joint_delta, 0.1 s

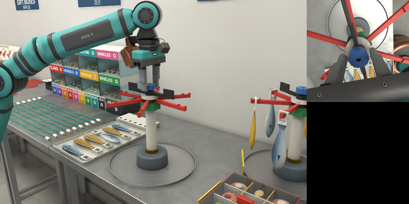R joints 34 21 52 0 106 -145, 702 -430 290, 0 0 -100, -93 -36 0, 47. Base. Camera 310 -1249 528, 42 85 -31, 89 -45 -3

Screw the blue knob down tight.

R500500500500501453462 B500500500
